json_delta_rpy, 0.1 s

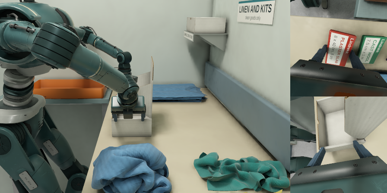R 389 -118 82, 1 67 -74, 100 -1 1, 90. L 359 356 25, 1 0 -100, 18 98 0, 70. Base. Camera 410 -1098 455, 4 96 -28, 100 -4 0

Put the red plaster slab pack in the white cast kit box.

{"left": {"position": {"x": -2.4, "y": -17.6, "z": 13.3}, "rotation": {"roll": 0.0, "pitch": 0.1, "yaw": 0.9}, "grip": 0.61}}
